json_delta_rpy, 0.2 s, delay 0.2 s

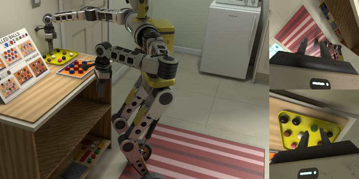R 549 -478 63, 0 1 -100, -13 -99 -1, 37. L 330 349 154, 10 1 -99, 5 -100 0, 42. Base. Camera 497 1597 851, -23 -85 -48, -97 24 4

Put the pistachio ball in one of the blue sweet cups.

{"right": {"position": {"x": -0.2, "y": -0.1, "z": -4.1}}}
